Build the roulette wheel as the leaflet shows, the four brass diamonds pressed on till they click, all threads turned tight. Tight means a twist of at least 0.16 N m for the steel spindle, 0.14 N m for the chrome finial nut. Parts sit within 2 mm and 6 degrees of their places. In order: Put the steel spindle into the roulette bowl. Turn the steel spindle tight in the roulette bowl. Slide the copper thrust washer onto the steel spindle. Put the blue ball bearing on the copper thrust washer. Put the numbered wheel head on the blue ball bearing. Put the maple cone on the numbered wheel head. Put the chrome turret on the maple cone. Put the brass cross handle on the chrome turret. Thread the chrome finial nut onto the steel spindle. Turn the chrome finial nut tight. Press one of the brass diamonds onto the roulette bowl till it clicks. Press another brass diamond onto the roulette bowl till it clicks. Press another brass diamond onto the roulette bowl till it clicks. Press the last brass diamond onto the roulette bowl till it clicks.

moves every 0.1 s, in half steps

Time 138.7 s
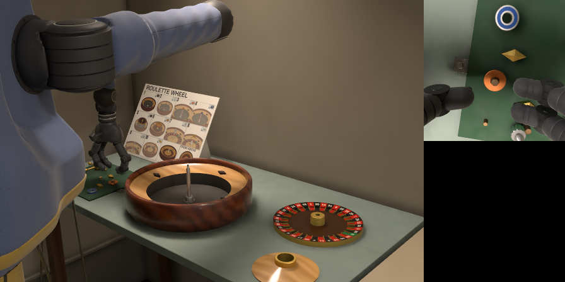C518 R408663677500600500419500558040t500467659i515529660m485529660e497534634

R496500500500500500500t500502499
R498516500
R500534498
R500540498
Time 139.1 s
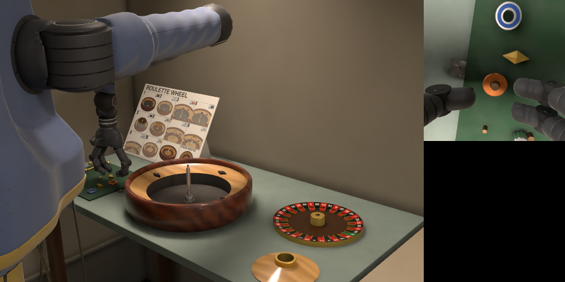C518 R408668677500600500419500558039t500468659i515530660m485530660e497537635

R498538498
R498530498e494520503
R498522498
R498510498
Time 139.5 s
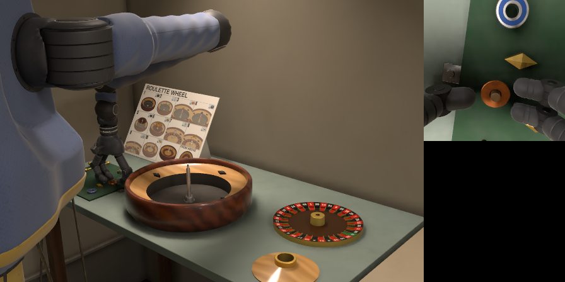C518 R408675677500600500419500558039t500468659i515530660m485530660e496541635

R498504498
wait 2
Rt500504500i500497500m500497500
Rt500505500i500495500m500495500
Rt500505500i500495500
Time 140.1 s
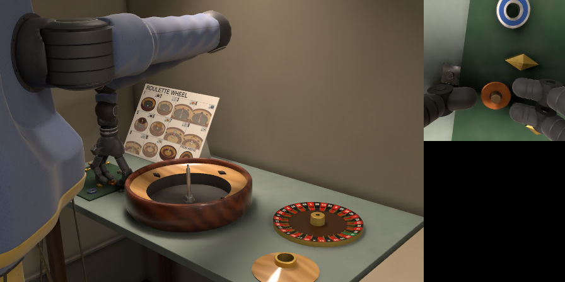C518 R408675677500600500419500558036t500470659i515528660m485528660e496542635

Rt500503500i500495500m500495500
Rt500502500i500495500m500495500
Rt500502500i500495500m500495500
Rt500503500i500495500m500495500
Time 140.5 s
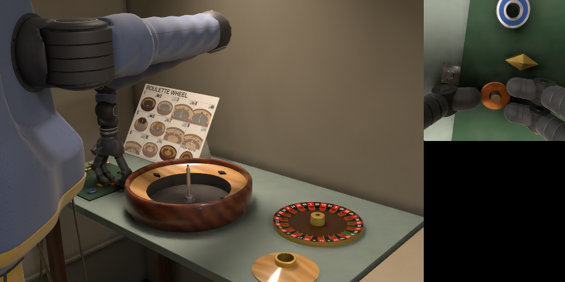C518 R408675677500600500419500558025t500474659i515522660m485522660e496542635

Rt500499500i500499500m500495500
Ri500501500m500495500
Rt500502499i500498499m500499499
Rt500504499i500496499m500499499
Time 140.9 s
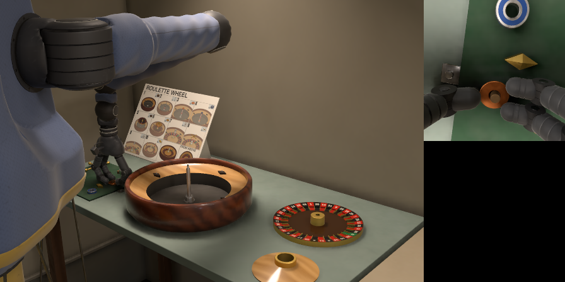C518 R408675678500600500419500558023t500474659i515521660m485518660e496542635

hold
Rt500504499i500496499m500498499
Rt500503499
hold
R498498498
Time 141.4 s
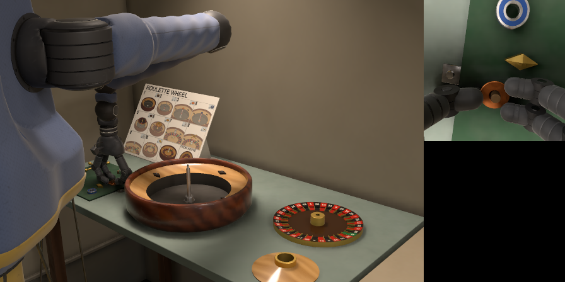C518 R408674677500600500419500558020t500476658i515520660m485518659e496542635

R498488498
R500474498
R507452495500494500500t500503499i500496499m500497499
R516434488500488500500
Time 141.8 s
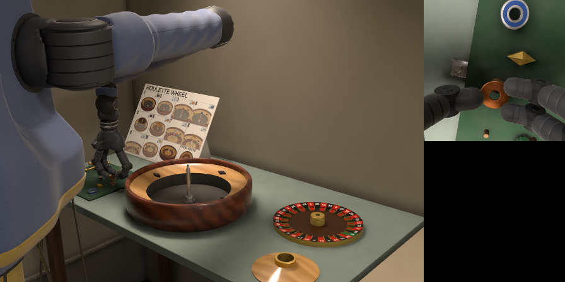C518 R410667677500600501417500556019t500477659i515519660m485518660e498538634

R535422474500482500500e544444473
R557422461498478500500e562438459
R575430451498478500500e577446445
R583438446498478500500e585454436
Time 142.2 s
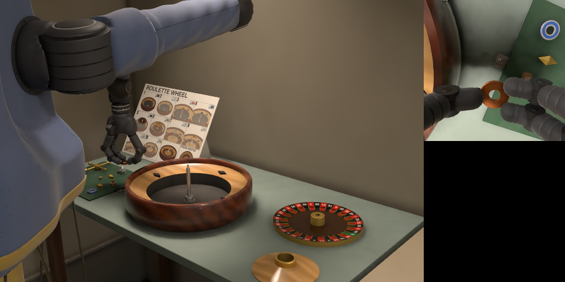C518 R424652668499600501409499542019t500477659i515519660m485518660e511525625

R588448444498476500500e581460432
R590454443498476498500
R590460439498476498500
R592464439498476500500e579478413
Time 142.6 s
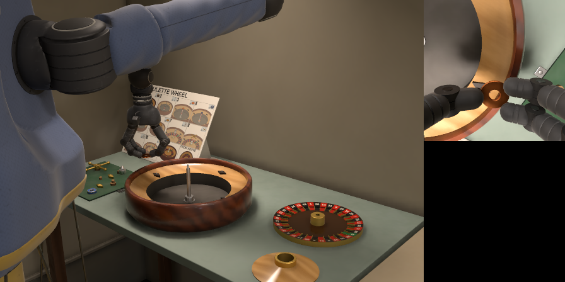C518 R444642655500600501403499524019t500477659i515519660m485518660e529517609

R594468439498476500500e578480407
R594472441498476500500e572486404
R594480439498478498500
R590486441498480498500
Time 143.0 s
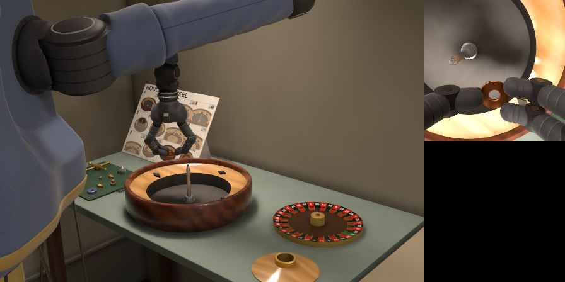C518 R465637642500600501400500507019t500477659i515519660m485517660e546514587

R575492451498484498500
R555498463498488500500e536508436
R529500479e521502462
R507498493500498498500
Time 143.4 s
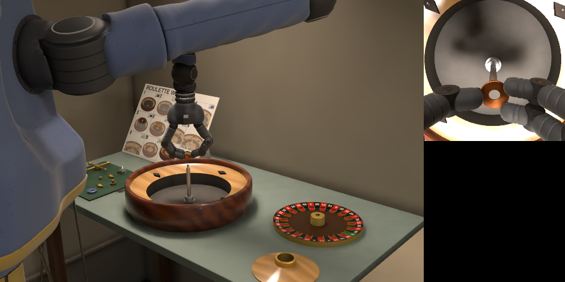C518 R476637635499600500400499499019t500477659i515519660m485517660e555515572

hold
hold
hold
hold
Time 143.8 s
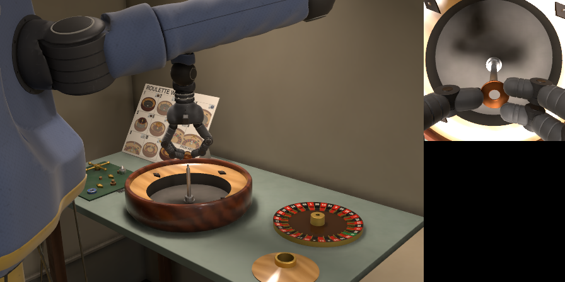C518 R476637635500600500400500499019t500477659i515519660m485517660e555515572

hold
R498498498
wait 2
R498516498502500500500
R500532498
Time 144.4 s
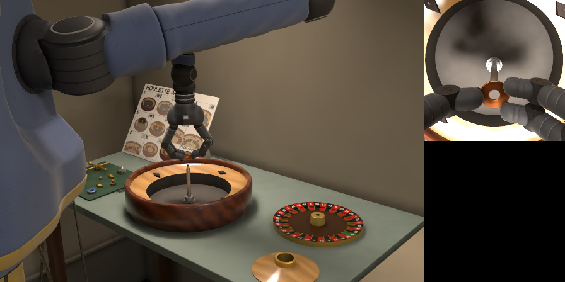C518 R476638635500600500400500499019t500477659i515519660m485517660e555516572

R500534498502500500500
R498528498
R498526500
R496530500
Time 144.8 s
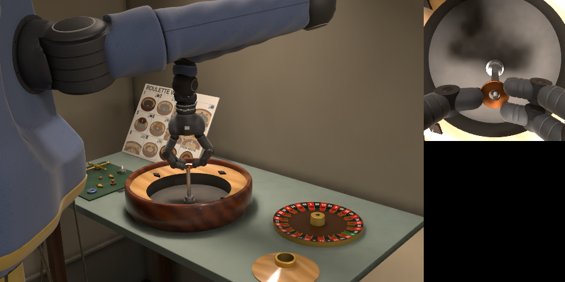C518 R477646635500600501400500499019t500477659i515519660m485517660e555520573

R496548498e499526508
R498566498e501532508
R498576498e499544512
R498574500e501546508
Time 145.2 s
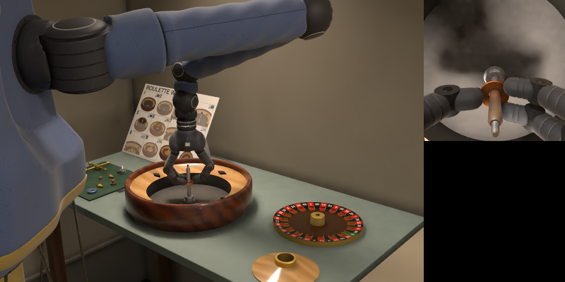C518 R476658635500600501400500499019t500477659i515519660m485517660e554527577

R496558498502500500500e499538506
R498538498e500528502
R498518498e500514500
hold
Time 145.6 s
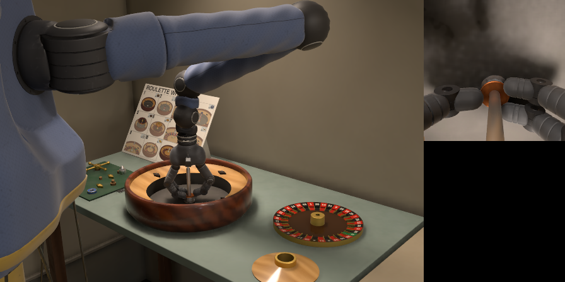C518 R476670635500600501400500499019t500477658i515519660m485517660e553532579

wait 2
Rt500502500i500498500m500499500
Rt500500501i500499500m500499500
Rt500498500i500501500m500502500
Rt500497500i500503500m500503500
Rt500495500i500505500m500505500
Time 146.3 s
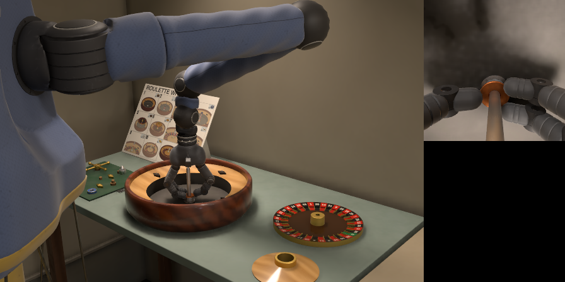C518 R476670635500600502400500499021t500475658i515519659m485519660e553532579

Rt500494500i500507500m500508500
Rt500498500i500507501
Ri500504500
hold
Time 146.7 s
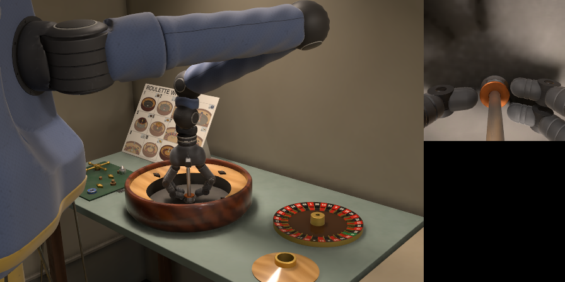C518 R476670635500600502400500499033t500472658i515527660m485526660e553532579

hold
hold
Ri500499500
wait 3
R496468498t500499500i500501500m500501500
R496434498
R498402498e509452475
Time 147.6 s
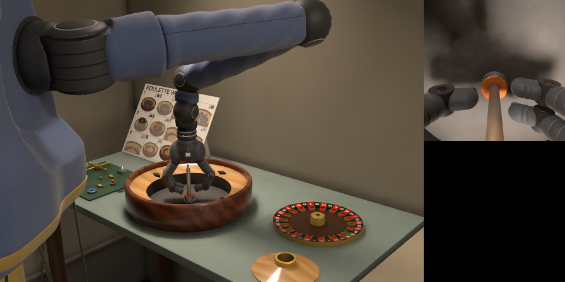C518 R476664635499600502400499499033t500471658i515527660m485527660e554529577

R494386499502500500500e507442473
R473394507513500496500e504450482
R448418510527500491500e489462507
R415454520539500491500
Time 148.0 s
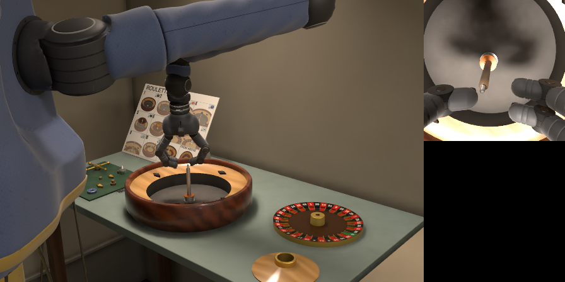C518 R471642636502599513400502499034t500471658i515527660m485527660e554518574

R392486527547500492500
R381506530545500498500e446524594
R379512529538498503500e437532599
R381514530523498507500e436534591
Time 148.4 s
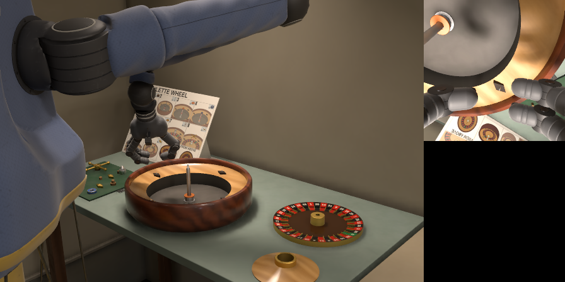C518 R450641643505591540400505501034t500471658i515527660m485527660e541520596

R383518530511498511500e433534584
R385526532500496512500e437534573
R387532534491496511500e431532572
R391540535471498506500e418526574
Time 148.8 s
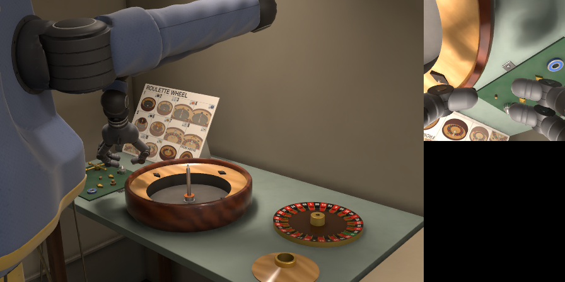C518 R422648652498590544400498499034t500471658i515527660m485527660e523526616

R393544537453498502500e402518578
R397550535446500497500e389524579
R403552532448500496500e382536574
R423548523464500496500e406536555
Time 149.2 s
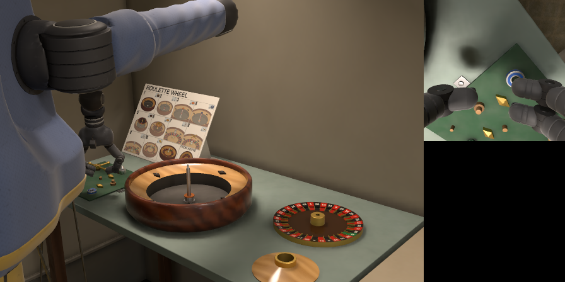C518 R400660659499600508400499500034t500471658i515527660m485527660e497531634

R446536515484500498500
R471518506496500500500
hold
hold
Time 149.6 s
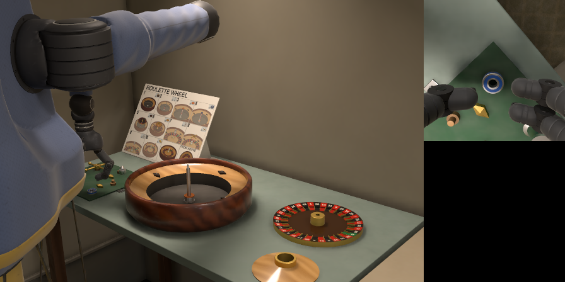C518 R393665661500600500400500500034t500471658i515527660m485527660e488535639

hold
hold
hold
R498498500
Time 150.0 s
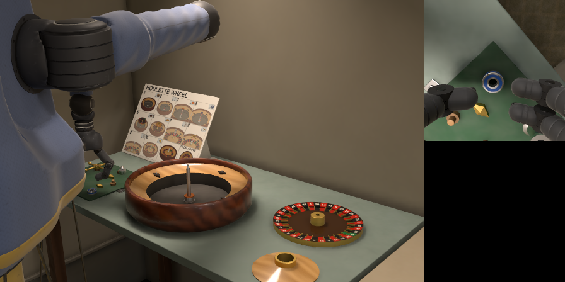C518 R392665661500600500400500500034t500471658i515527660m485527660e488535639

R498498500
hold
hold
R500526500
R502550500
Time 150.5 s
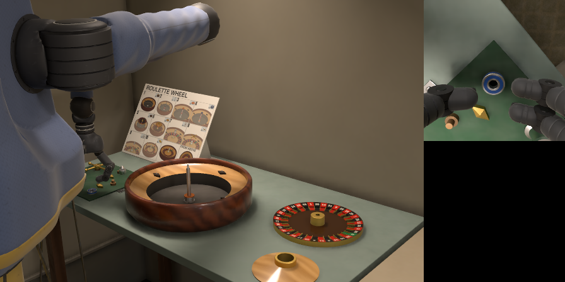C518 R393667661500600500400500500034t500471658i515527660m485527660e488536639

R502550498
R500534498
R499516496500500500500
R498502498
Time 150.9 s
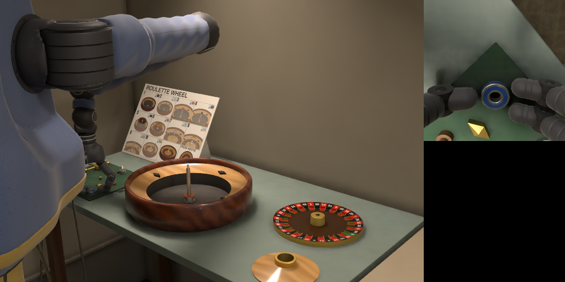C518 R393675661500600500400500500034t500471658i515527660m485527660e488543639

hold
hold
Rt500505500i500496500m500496500
Rt500506500m500495500
Ri500496500
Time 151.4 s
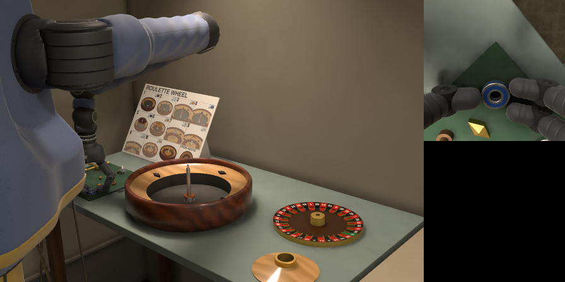C518 R393675661500600500400500500028t500474658i515525660m485525660e488543639

Rt500503500i500496500m500495500
Rt500502500i500496500m500495500
Rt500502500i500496500m500495500
Rt500498500i500499500m500501500
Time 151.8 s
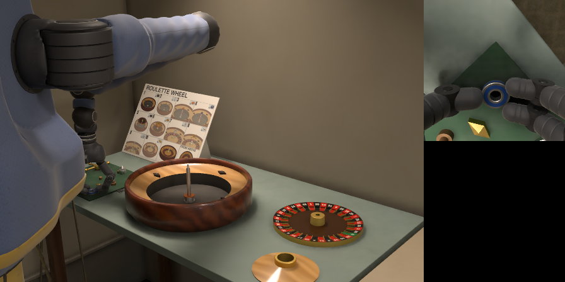C518 R393675661500600500400500500021t500477659i515521660m485520660e488543639

Rt500501499m500499499
Rt500503498i500498499m500497498
Rt500505498i500497499
Rt500503499i500498499
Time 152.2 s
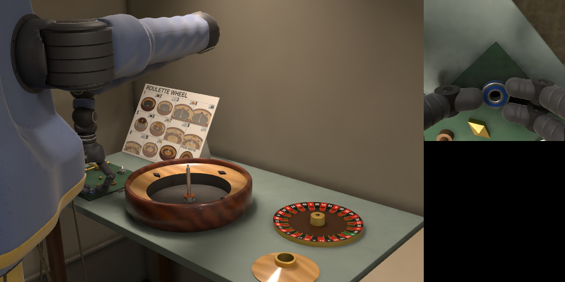C518 R393675661500600500400500500021t500477658i515520660m485520660e488543639

Rt500504499i500497499m500496499
hold
Ri500496499
hold
R498496498i500496498
R498478498
R504454497e510468497
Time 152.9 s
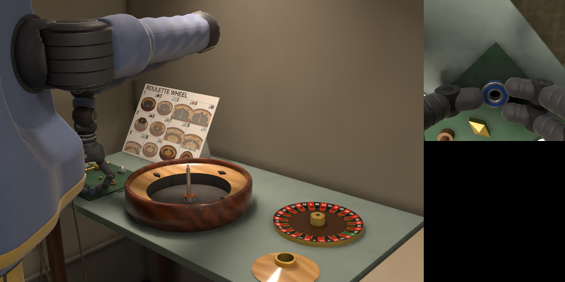C518 R393675661500600500400500500020t500477658i515520660m485520660e488542639

R525432491
R549422482t500504498m500496498
R574428475t500505498i500496498e578444457
R590440471m500495498
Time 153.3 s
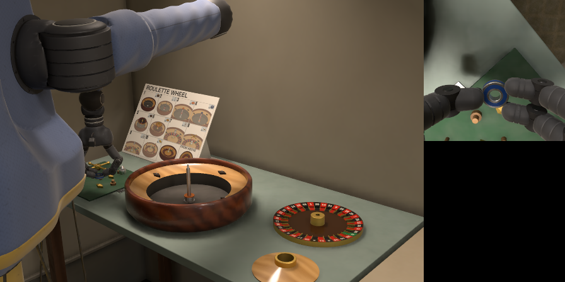C518 R404659658500600501400500500020t500477658i515520660m485519660e500530633

R601452468
R603462465
R605466467e592474425
R605468465e587474420
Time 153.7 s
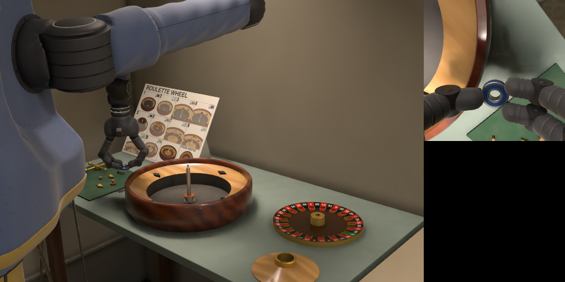C518 R424650652499600501400499500020t500477659i515520660m485519660e521523618

R605468465e585478414
R605468465e584484408
R605466467e581486403
R605468467e577488399
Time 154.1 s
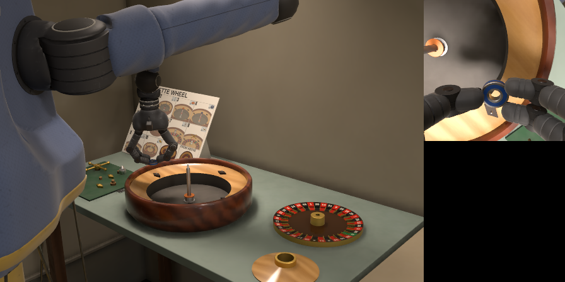C518 R451643643499600501400499500020t500477659i515520660m485519660e540518597

R603470466e569488398
R597470468e561494401
R578474473e551498414
R557480479e532500439
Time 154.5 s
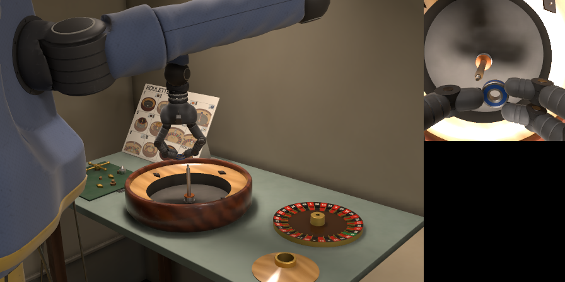C518 R471638637499600501400499500020t500477659i515520660m485519660e554516575

R530490488
hold
hold
hold
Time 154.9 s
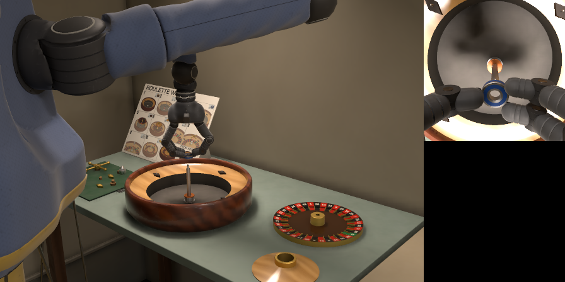C518 R477636635500600500400500500020t500477659i515520660m485519660e555516571

R496514500499500494500
R496530500498500488500
R496532500
R496524500
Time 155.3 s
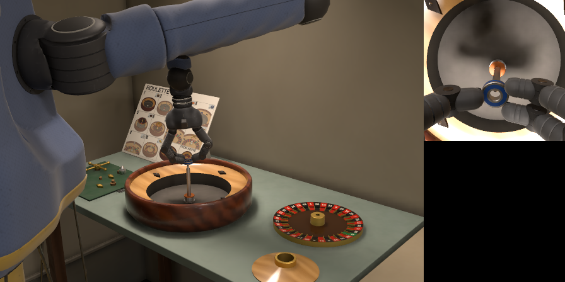C518 R476641635505600499400505500020t500477659i515520660m485519660e553517577

R498524498
R498530498e502518502
R498548498e499524508
R498564498
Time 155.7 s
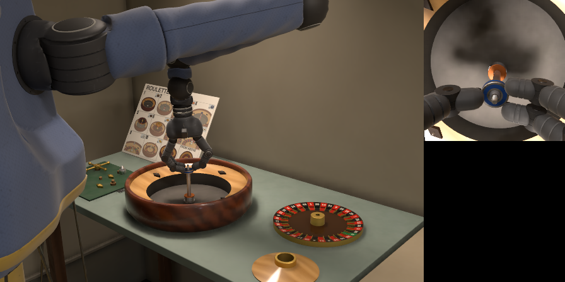C518 R476648635505600499400505500020t500477659i515520660m485519660e552521580

R496572500
R498572498
R498556498
R498538498e497522506
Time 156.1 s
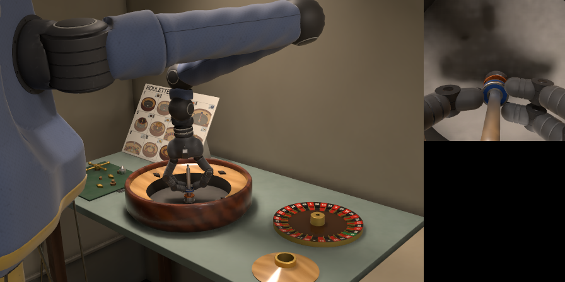C518 R476664635505600498400505500020t500477659i515520660m485519660e551531583

R498516498
hold
R496500498
hold
